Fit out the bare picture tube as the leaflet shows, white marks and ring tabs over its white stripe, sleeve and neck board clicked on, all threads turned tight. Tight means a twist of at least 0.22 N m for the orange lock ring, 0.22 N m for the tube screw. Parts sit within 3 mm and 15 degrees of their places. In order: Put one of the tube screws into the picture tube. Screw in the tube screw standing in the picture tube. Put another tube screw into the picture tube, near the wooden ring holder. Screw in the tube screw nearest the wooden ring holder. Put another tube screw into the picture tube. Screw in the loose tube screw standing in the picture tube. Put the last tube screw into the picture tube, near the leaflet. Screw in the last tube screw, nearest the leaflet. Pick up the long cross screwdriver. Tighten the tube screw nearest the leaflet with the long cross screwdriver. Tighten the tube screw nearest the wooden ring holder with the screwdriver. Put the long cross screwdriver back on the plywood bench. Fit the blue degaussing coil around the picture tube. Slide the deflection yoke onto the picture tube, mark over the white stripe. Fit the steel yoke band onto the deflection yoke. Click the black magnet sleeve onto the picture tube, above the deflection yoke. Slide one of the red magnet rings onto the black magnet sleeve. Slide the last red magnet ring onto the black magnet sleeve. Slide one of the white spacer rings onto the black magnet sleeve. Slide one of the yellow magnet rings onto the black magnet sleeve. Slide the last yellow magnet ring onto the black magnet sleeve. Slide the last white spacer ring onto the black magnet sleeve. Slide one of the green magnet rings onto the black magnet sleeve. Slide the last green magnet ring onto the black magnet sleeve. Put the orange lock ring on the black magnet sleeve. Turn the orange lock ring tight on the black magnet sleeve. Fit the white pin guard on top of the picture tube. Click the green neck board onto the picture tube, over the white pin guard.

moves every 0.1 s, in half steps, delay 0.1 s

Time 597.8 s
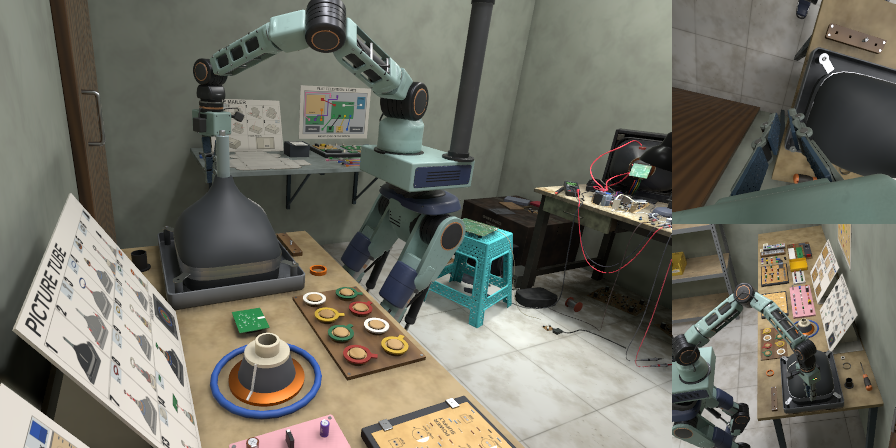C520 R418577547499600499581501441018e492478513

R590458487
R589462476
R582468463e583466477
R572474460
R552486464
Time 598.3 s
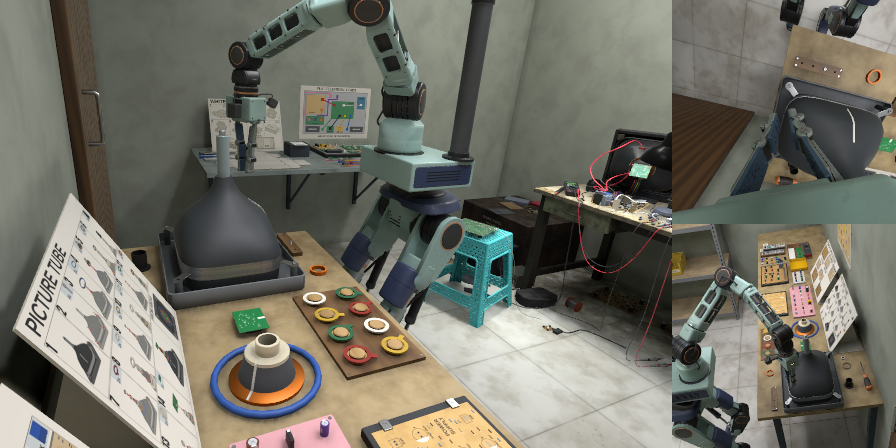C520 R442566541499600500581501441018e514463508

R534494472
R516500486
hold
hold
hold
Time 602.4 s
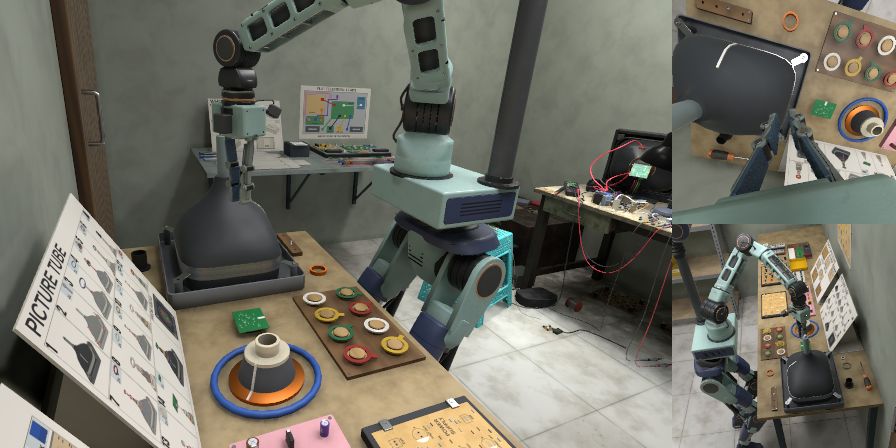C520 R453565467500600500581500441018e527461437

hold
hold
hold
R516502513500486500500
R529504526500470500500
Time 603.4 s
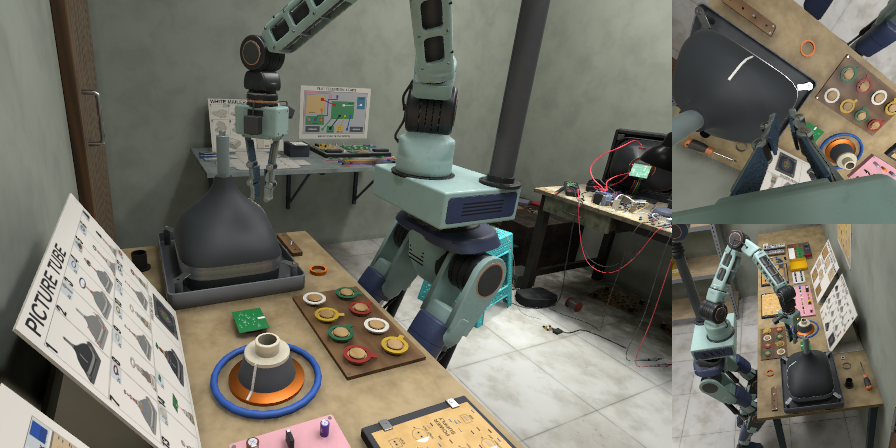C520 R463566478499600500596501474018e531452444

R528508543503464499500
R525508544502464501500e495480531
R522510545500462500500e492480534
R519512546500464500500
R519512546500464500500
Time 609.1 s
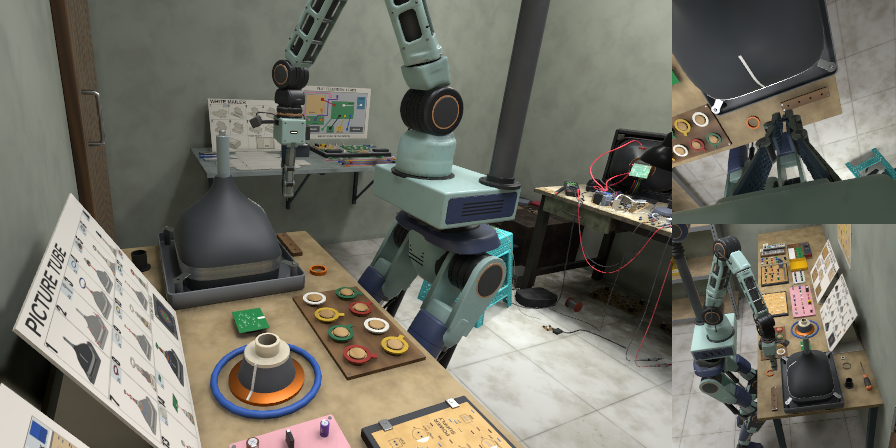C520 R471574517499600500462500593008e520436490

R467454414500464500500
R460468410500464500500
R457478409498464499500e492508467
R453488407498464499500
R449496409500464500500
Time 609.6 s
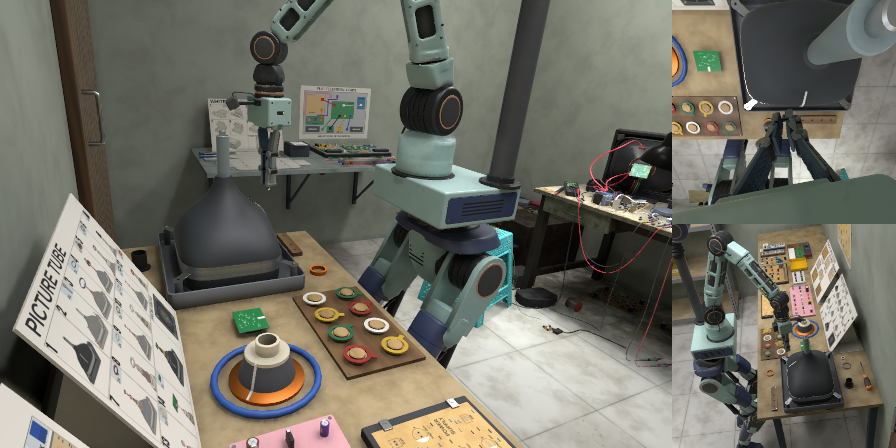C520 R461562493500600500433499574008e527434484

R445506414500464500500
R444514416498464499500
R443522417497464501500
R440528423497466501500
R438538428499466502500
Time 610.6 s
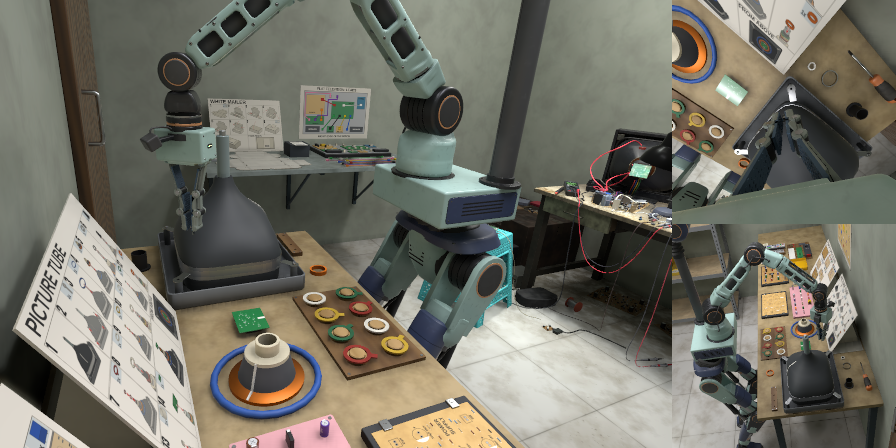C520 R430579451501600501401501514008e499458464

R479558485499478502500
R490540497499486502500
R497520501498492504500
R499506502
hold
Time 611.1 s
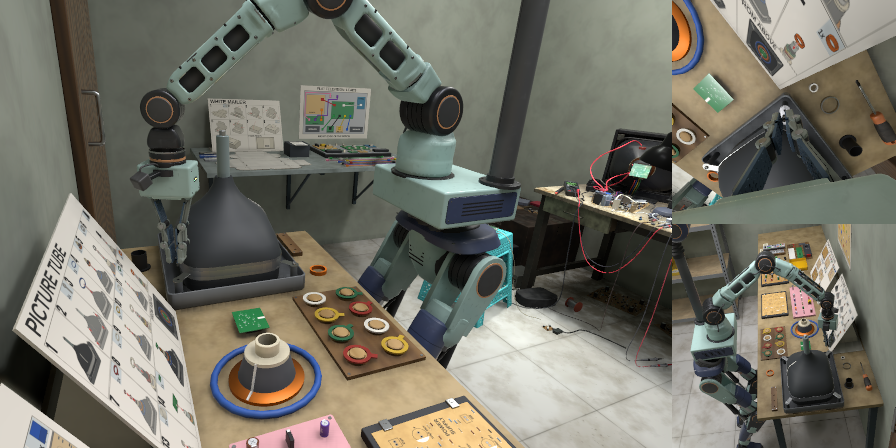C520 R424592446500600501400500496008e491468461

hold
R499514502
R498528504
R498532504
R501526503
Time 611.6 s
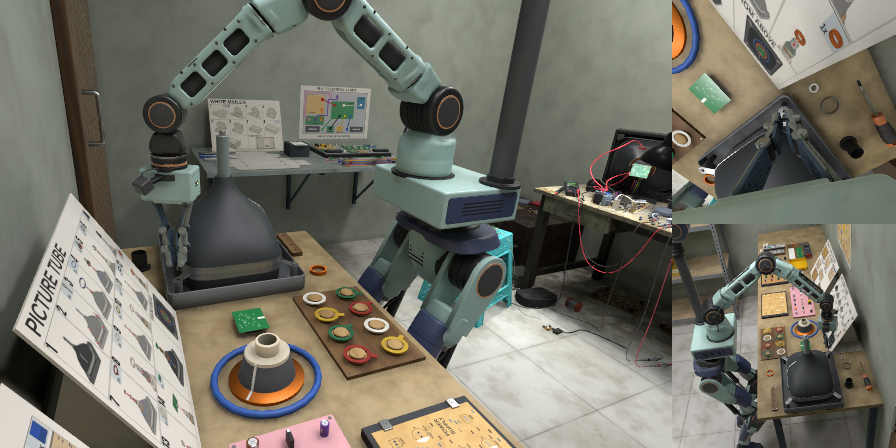C520 R424595447500600500400500496008e490469461

R502520501
R500514500
hold
R500502500
hold
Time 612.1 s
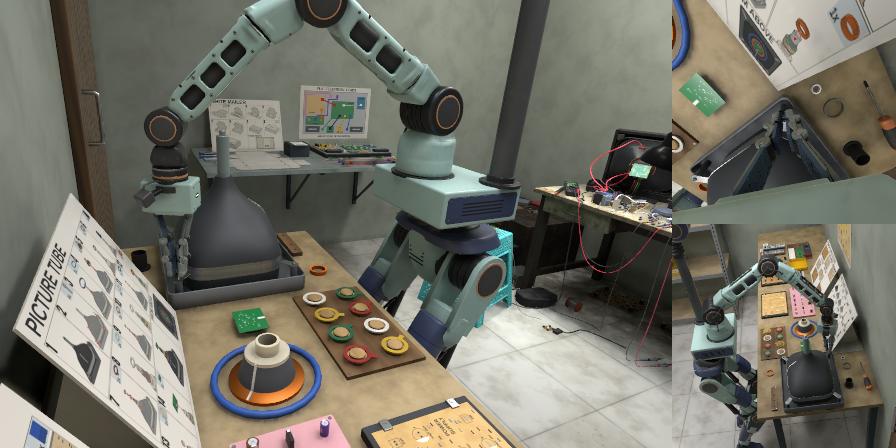C520 R424600447499600500400499496008e489472460

hold
R500504500
R502508501
R502510501
R500508500500500500507
hold
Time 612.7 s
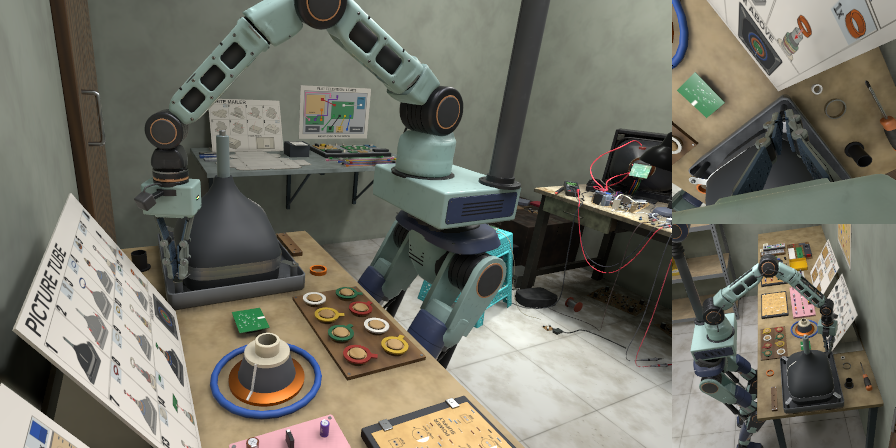C520 R424602447499600500400499496008e488472460

R500500500
hold
R500500500
R500504500
R499508502
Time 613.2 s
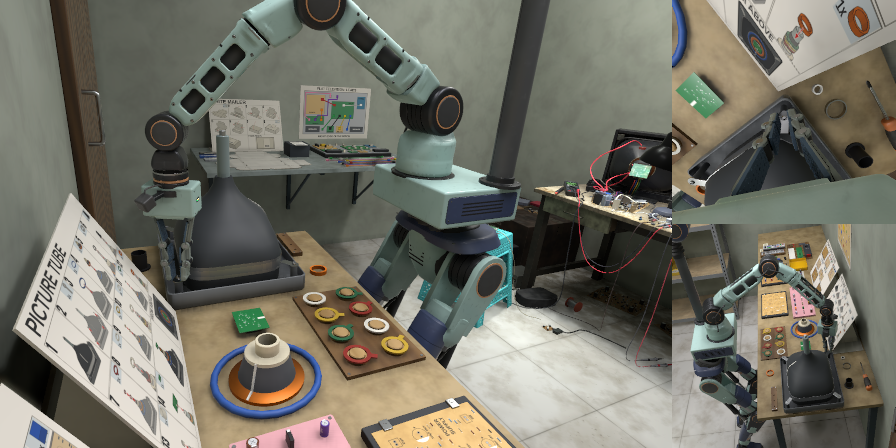C520 R424602447499600500400499496015e488473460

R499508502
hold
hold
R500500500500500500493
R500498500500508500500
R500498500500546500495
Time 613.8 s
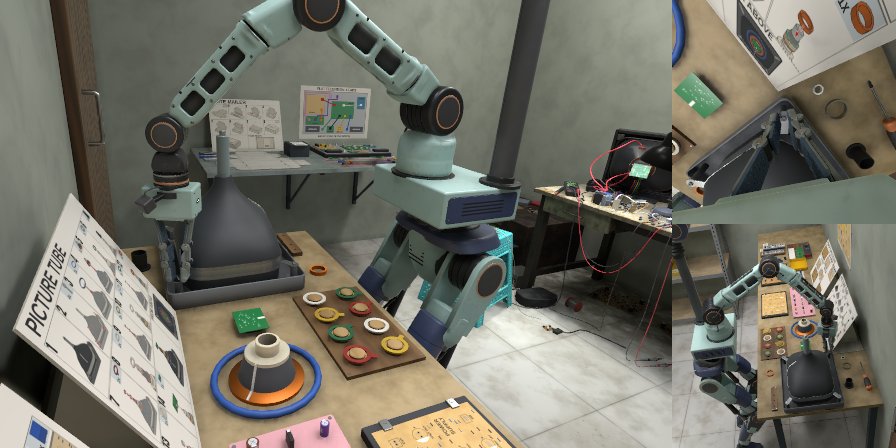C520 R424603447500600500400500496012e488473460

R500498500500586500500
R500498500500606500500e515514461
R500498500500610500497
R498498499502606501500
R498498499502608501500
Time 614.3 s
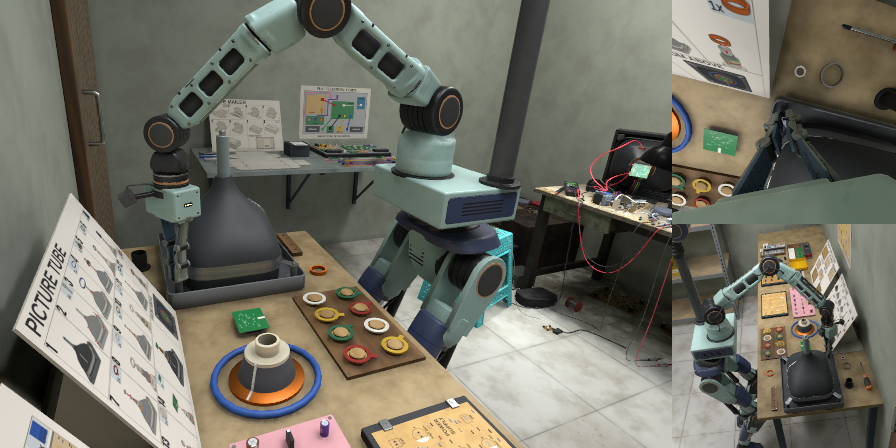C520 R424603447500600500425500566008e491476453

R498498499500608500500
R498498499500608500500e514520467
R498498499502608501500
R499498502502610501500
R499498502500608500500
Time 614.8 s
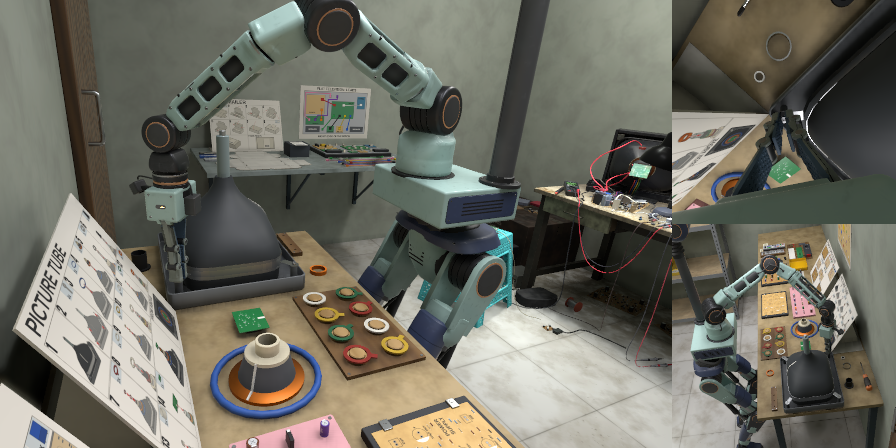C520 R424603447500600500519500598008e494481445

R499498502502608501500e514524471
R499498502502606501500
R499498502502608501500
R499498502502610501500
R499498502502608501500e515526474
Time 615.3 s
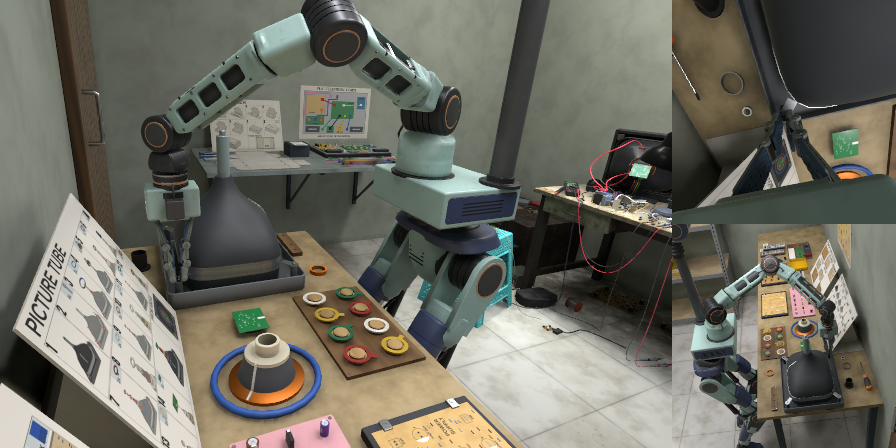C520 R424603447500600500594500534008e498486438

R499498502502608501500
R499498502502600501500
R499498502500562500500
R499498502500520500500
hold
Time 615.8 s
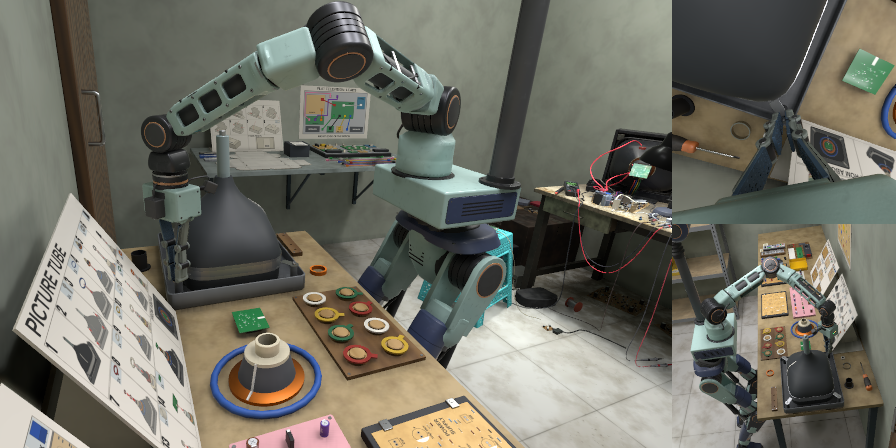C520 R424603447500600500586500449008e500491434

R500498500502500501500
hold
hold
R499498502500452500507
R499498502500406500500e494482512
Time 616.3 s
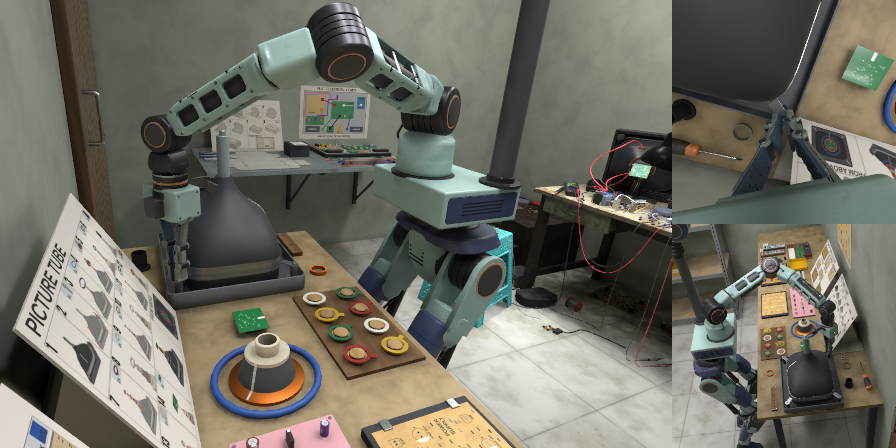C520 R424603447500600500585500447008e500492433

R500498500500392500500
R503500499500392500500
R502500501498390499500e490480520
R502500501498390499500
R501500498500390500500
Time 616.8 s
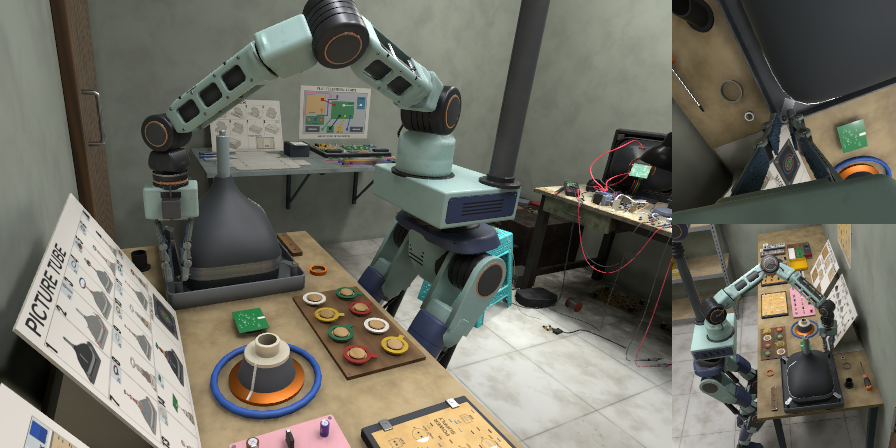C520 R424603447500600500591500541015e498486438

R500500500500390500500
R500500500500392500500
R500500500500392500500e487482525
R500498500500392500500
R500500500500392500500
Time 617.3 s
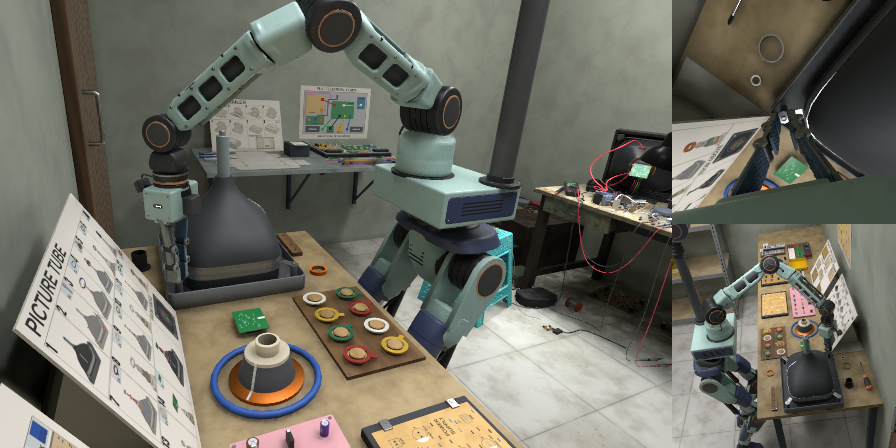C520 R424603447500600500510500600015e494480445

R500500500498390499500
R500500500501390498500e486488529
R498498499500392500500
R501500498500392500500
R501500503500392500500e487488529
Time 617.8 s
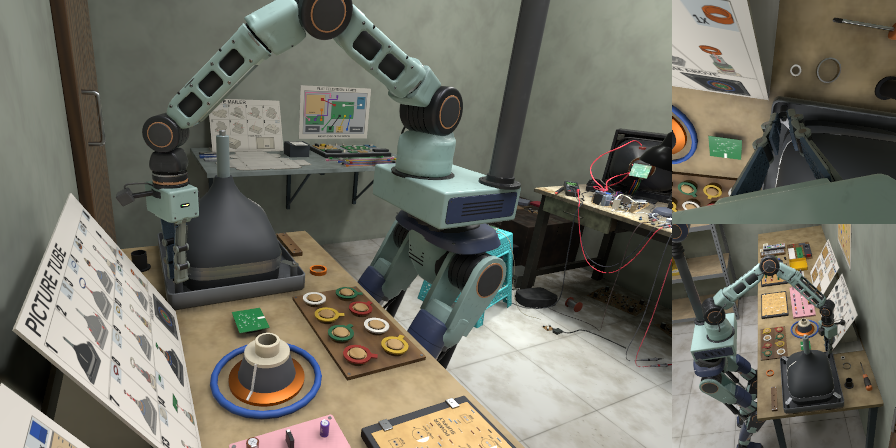C520 R424603447500600500418500558015e490475454

R500500500498392499500
R500500500498392499500
R499500502500392500500
R500500500500390500500e487494529
R501500498500390500500
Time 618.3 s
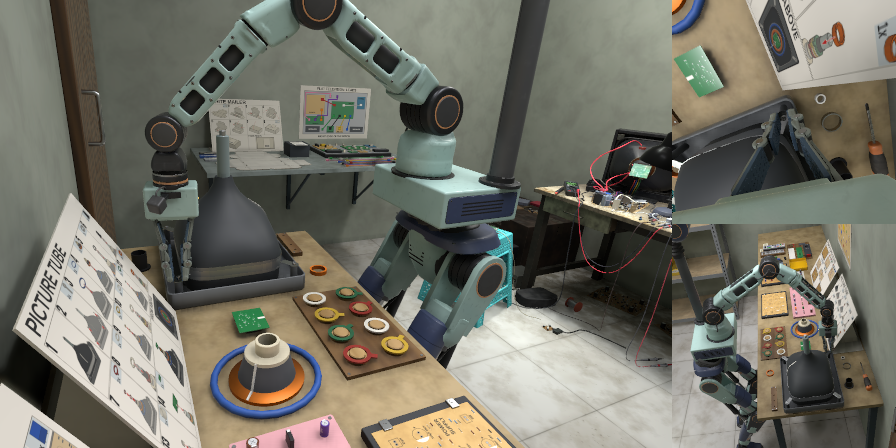C520 R424603448500600500409500459015e486473464

R500500500500392500500
R499500502500406500492
R500500500500484500500
R500500500500568500500
R503500499500604500500e516504463
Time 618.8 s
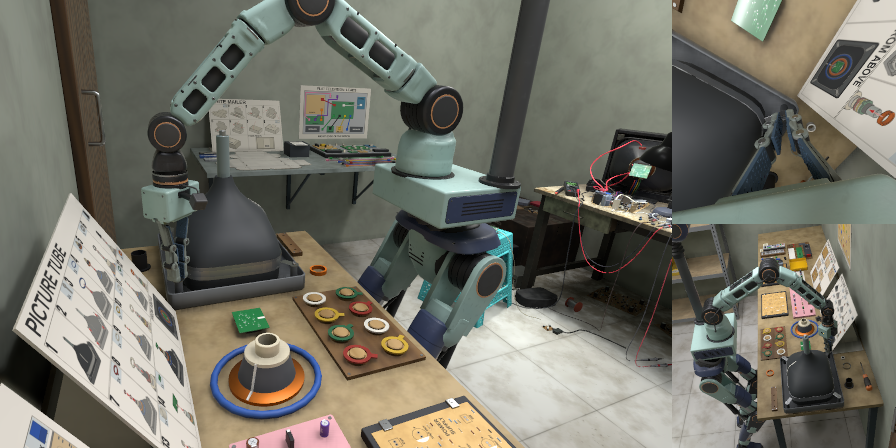C520 R424603447500600500461500408009e483472470

R503500499500610500500
R501500498500608500497
R501500498500610500500
R501500498500610500500e516510459
R499500497500608500500
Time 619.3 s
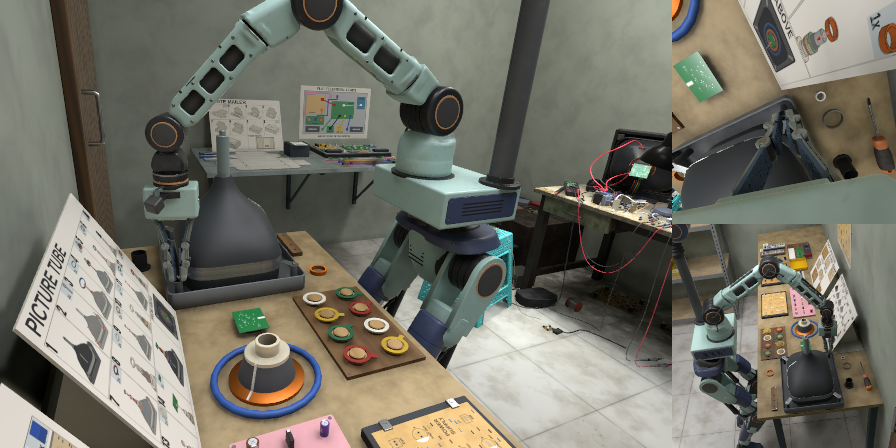C520 R424603448500600500401500486008e487473461

R499500497502608501500
R499500497502610501500
R498500499500608500500
R498500499500608500500e515518465
R496500498502608501500
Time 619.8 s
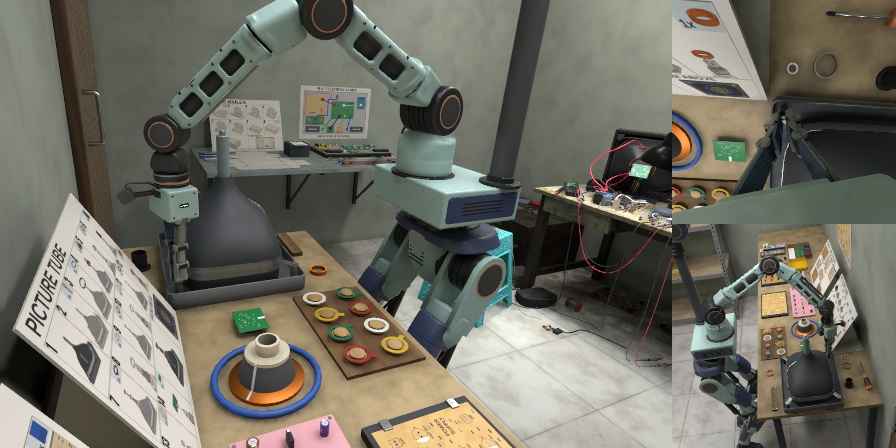C520 R425603448500600500438500579008e491476452

R496500498502608501500
R497500501500610500500
R497500501500608500500e514522471
R497498501502610501500
R497498501502610501500
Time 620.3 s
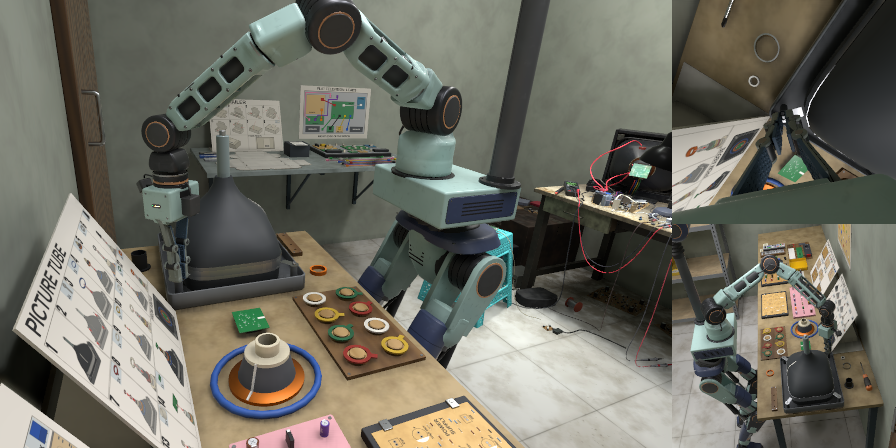C520 R425603447501600500536500593008e495482443

R497498501502608501500
R496498503502608501500
R498498504502610501500e514526473
R498498504502610501500
R498498504502610501500
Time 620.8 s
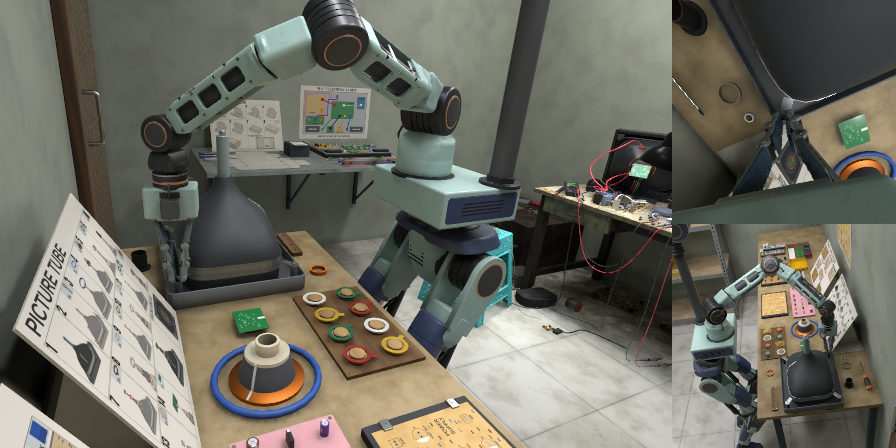C520 R424603447500600499599500515008e498488437

R499498502502600501500
R501498503502564501500
hold
R501498503
hold
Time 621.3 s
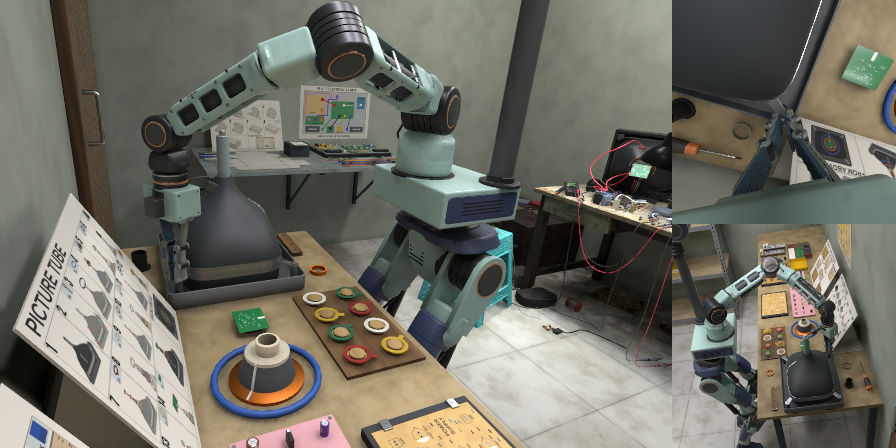C520 R424603447500600499585500447008e500491434

R501498503503492499507
R501498503501454498500e498498504
R501498503500412500500
R501500498500392500500
R501500498500390500500e491478518
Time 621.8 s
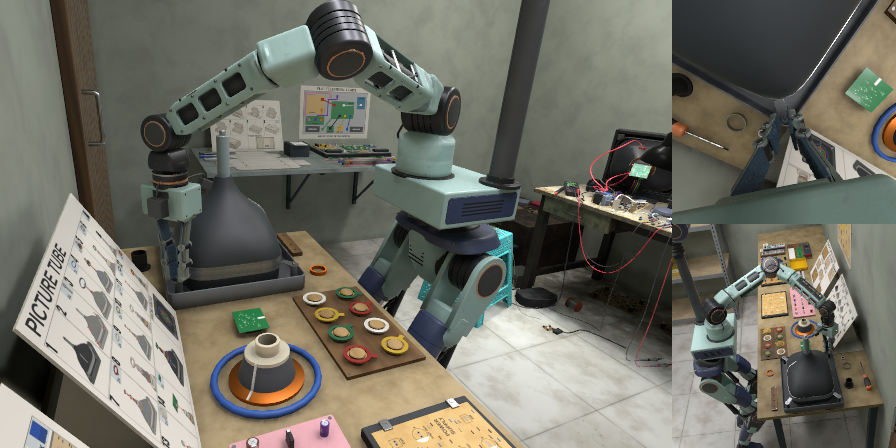C520 R424603448500600500598500479015e500490435

R500500500500390500500
R500500500498390499500
R500500500498392499500e486480522
R500500500500390500500
R501500498500390500500
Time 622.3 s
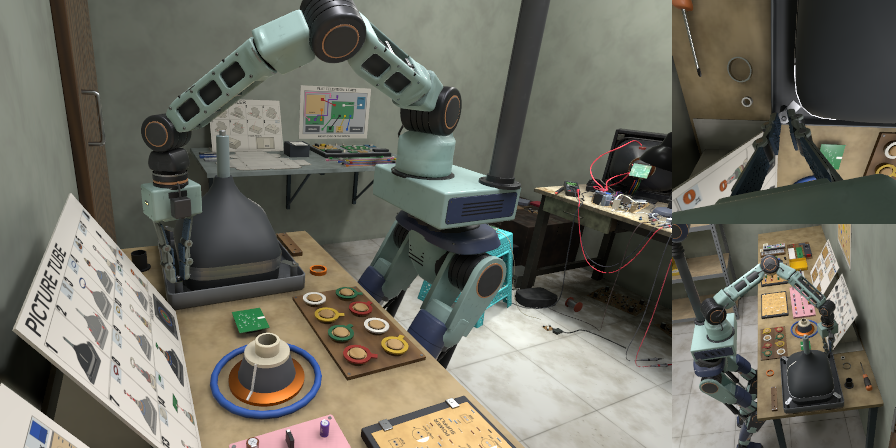C520 R424603447500600500567500574015e497484441

R500500500500390500500
R499500502500392500500e486482527
R500500500500392500500
R500498500498390499500
R500500500498390499500e484486532
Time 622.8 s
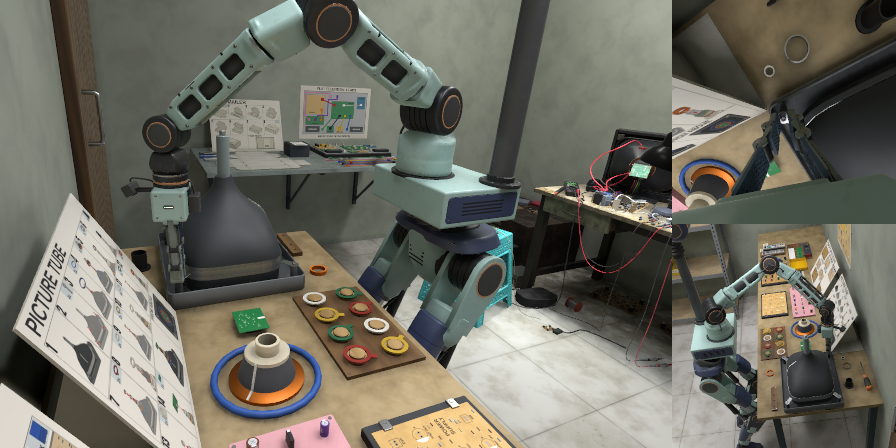C520 R424603447499600500469499595015e493478448

R500500500500392500500
R501500498500392500500
R500500500500390500500
R499498502500392500500
R500498500500392500500e487492529
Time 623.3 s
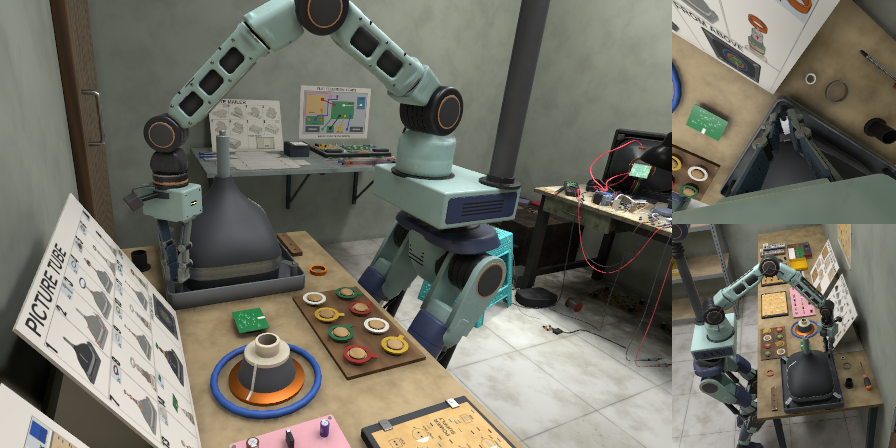C520 R424603447500600500402500519015e489474457

R500500500500392500500
R500500500500392500500
R500500500498392499500
R500500500498390499500
R499500502500406500492e489498526
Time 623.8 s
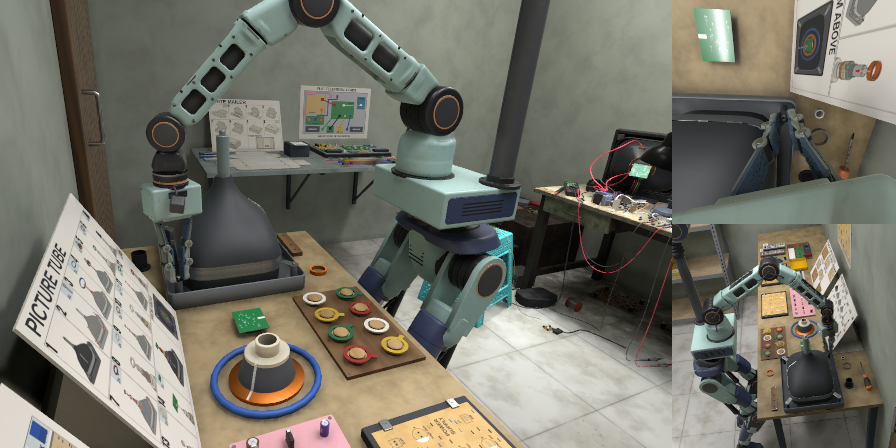C520 R424603447500600500433500426015e485472467

R500500500500484500500
R501500498500566500500
R502500501500604500500
R503500499500612500500
R501500498500610500497e517508457
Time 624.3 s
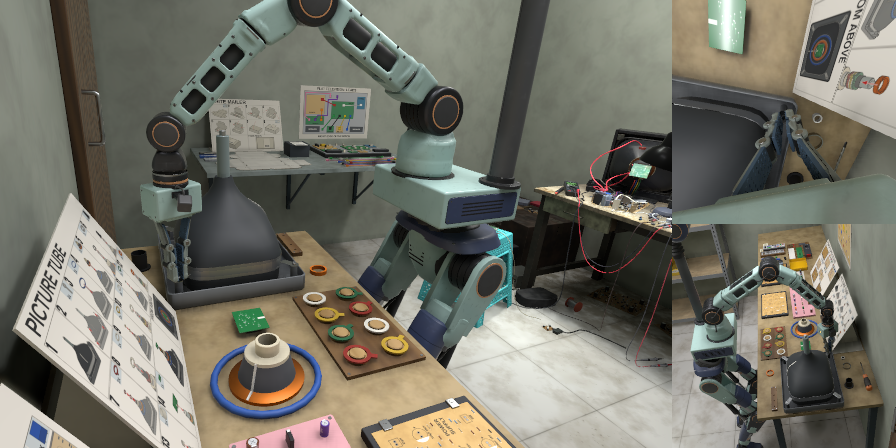C520 R424603447500600500429500430008e485472467

R501500498501610498500
R501500498503608499500
R501500498502610501500
R499500497502608501500
R498500499500608500500
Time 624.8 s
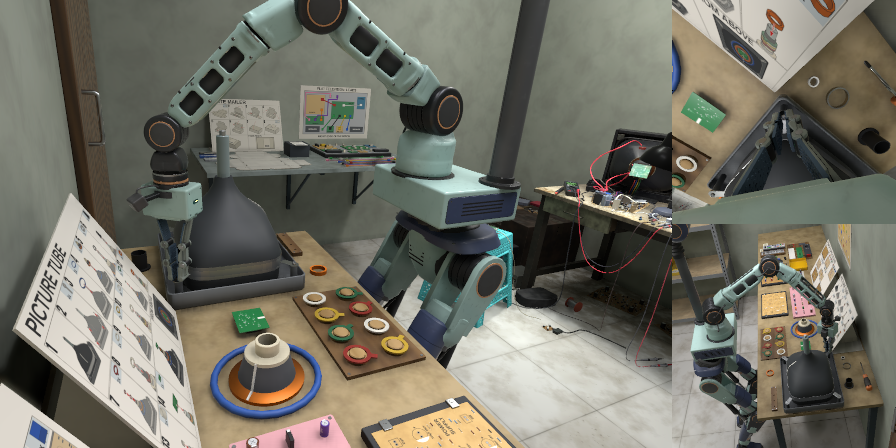C520 R424603448500600500404500528008e489474457

R498500499500608500500e516518463
R498500499502610501500
R498500499502610501500
R498500499500608500500
R497500501502608501500
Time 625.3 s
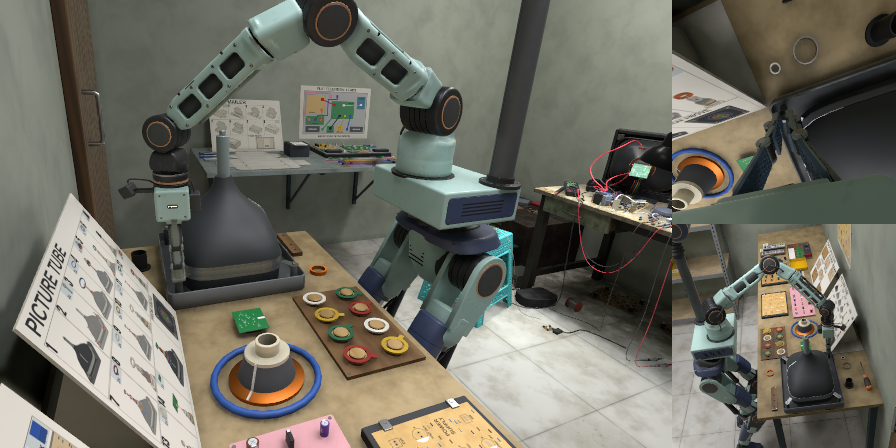C520 R425603447500600500476500597008e493479447

R497500501502608501500e514524467
R497500501502610501500
R497500501502608501500
R497500501502608501500
R499500502502610501500e513524475
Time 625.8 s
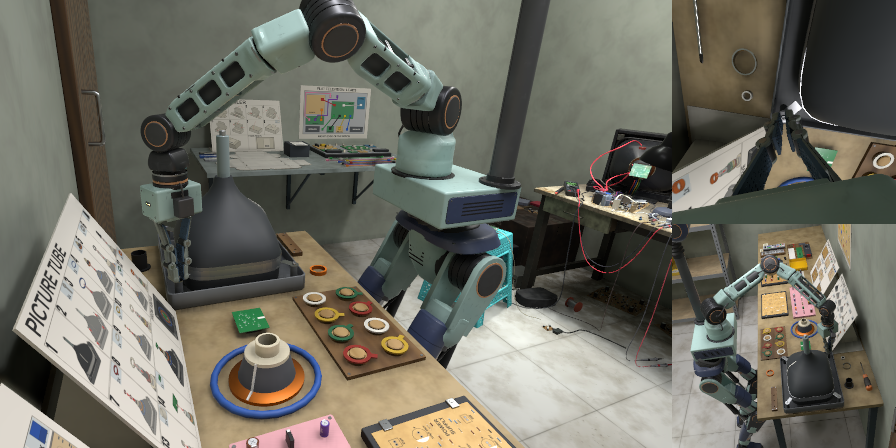C520 R424603447501600500571500570008e497484440

R499500502502610501500
R498500504502608501500
R499500502502610501500e513524479
R499500502502600501500
R501500503502562501500
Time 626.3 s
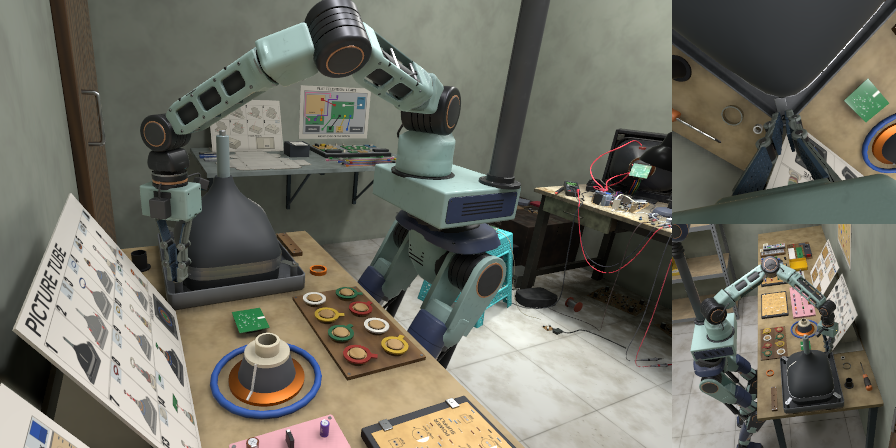C520 R424603447500600500596500473008e500491434

hold
hold
hold
R501500503500454500507
R501500503500408500500e495486511
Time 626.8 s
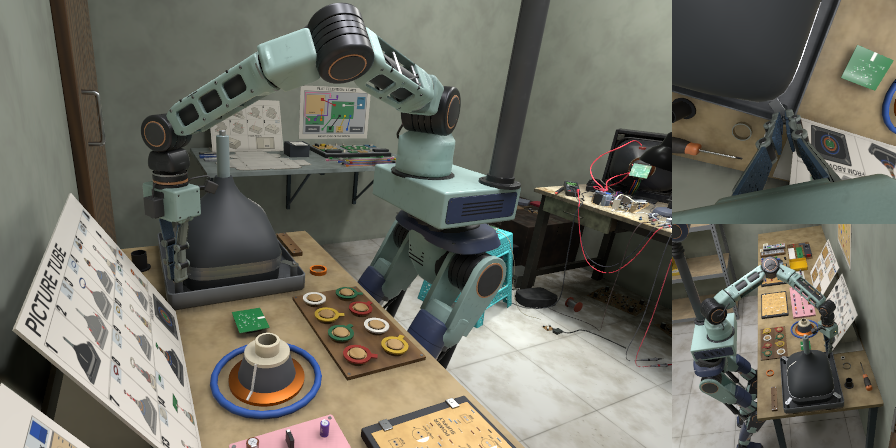C520 R424603447500600500585500448008e501492433

R501500503500390500500
R501502498500388500500
R500500500500390500500
R498500499500392500500e490480520
R498498499500390500500
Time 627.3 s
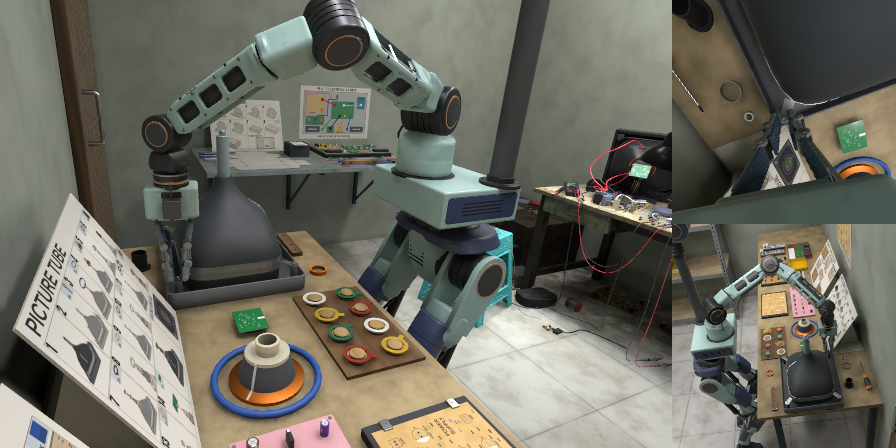C520 R424603448500600500591500541015e498486438

R500498500500392500500
R500500500500392500500e488480523
R501500498498390499500
R500500500498392499500
R499500502500392500500e486484527
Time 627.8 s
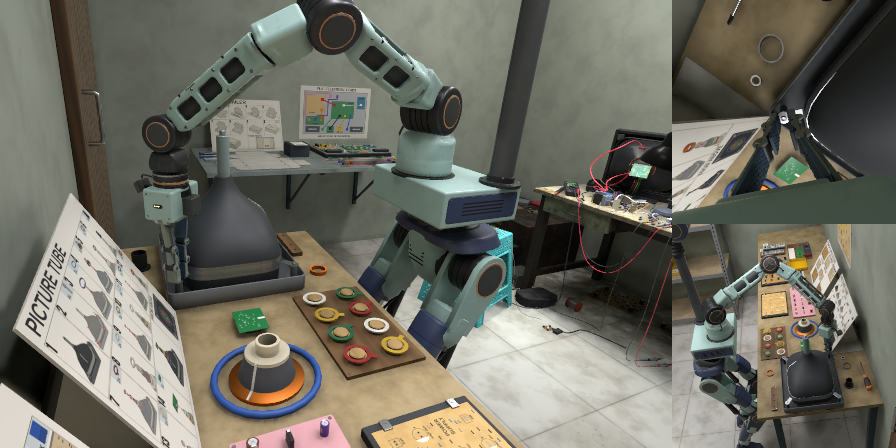C520 R424603447500600500510500600015e495480445

R500500500500390500500
R501500498500390500500
R500498500500392500500
R500498500500392500500e487486529
R502500501500390500500
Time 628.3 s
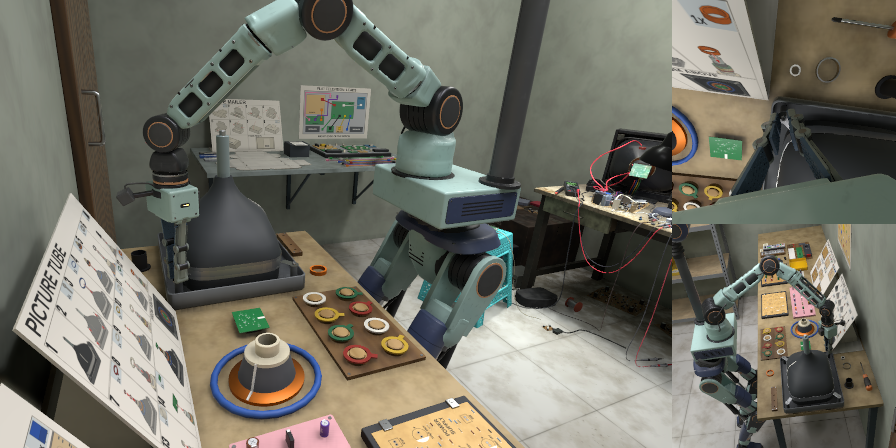C520 R424603447500600500419500559015e491475453

R500500500500390500500
R499500502500392500500
R500500500498392499500e486494531
R500500500498392499500
R500500500500392500500
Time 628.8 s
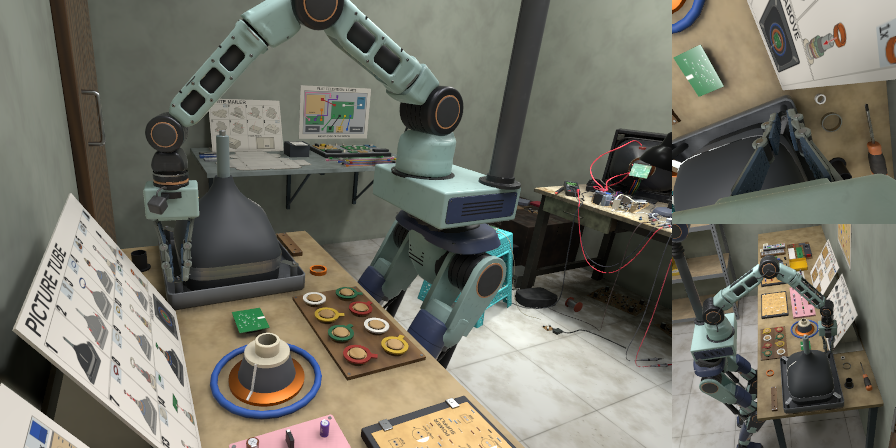C520 R424603447500600500409500459015e487473462

R500500500500390500500
R500500500500406500492
R500500500500486500500
R501500498500568500500
R500500500500602500500e515504461
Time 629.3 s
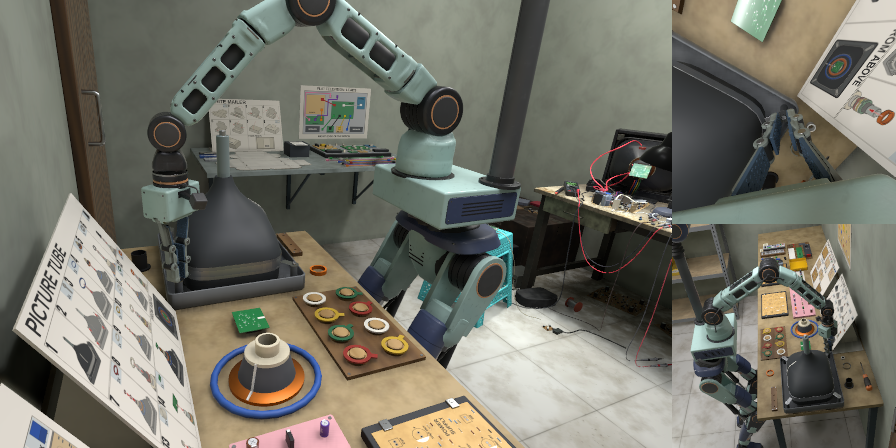C520 R424603447500600500461500408009e484472470

R500500500500610500500
R501500498500610500497
R501500498500608500500
R501500498502610501500
R501500498502610501500e516514459
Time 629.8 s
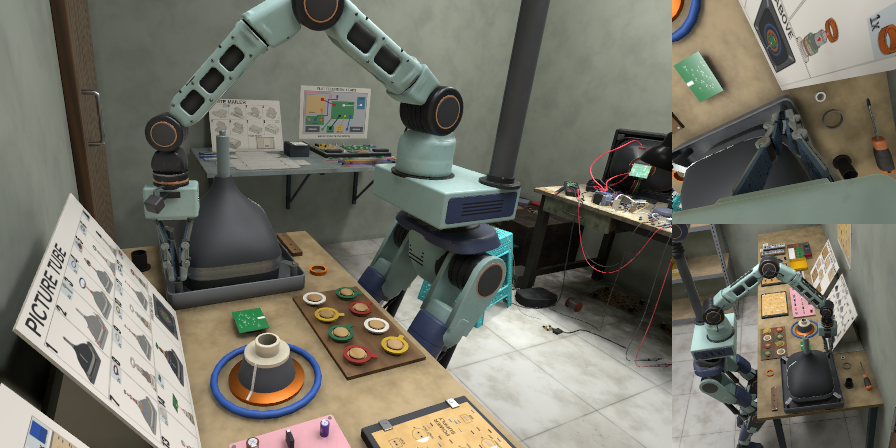C520 R424603448500600500401500485008e488473460

R498500499500608500500
R498500499500608500500
R498500499500610500500
R498500499500610500500e516520463
R498500499502608501500
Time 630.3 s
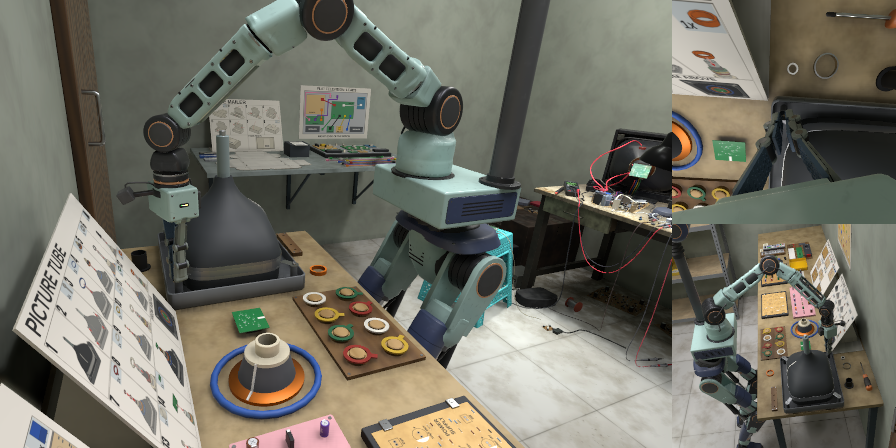C520 R424603447500600500438500579008e492476451

R498500499502608501500
R497500501500608500500
R497500501500608500500
R497500501502610501500e514526469
R497500501502610501500
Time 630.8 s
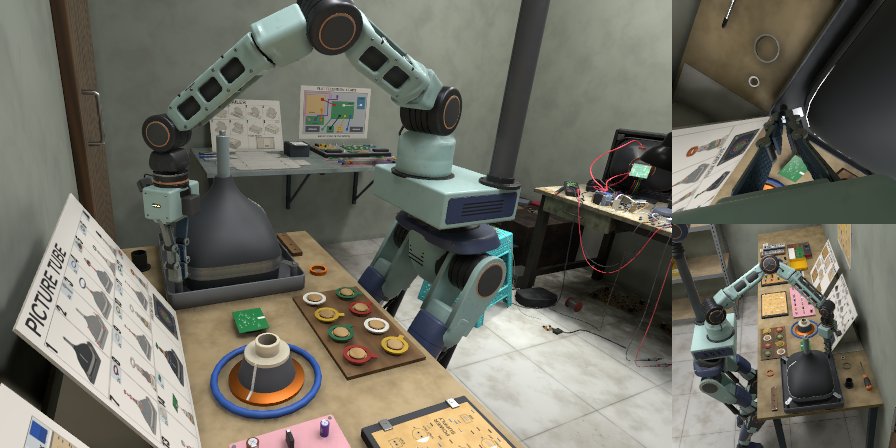C520 R424603447500600500537500593008e495482443

R497500501502608501500
R499500502502610501500e513524475
R499500502502608501500
R499500502502610501500
R499500502502610501500e511528479
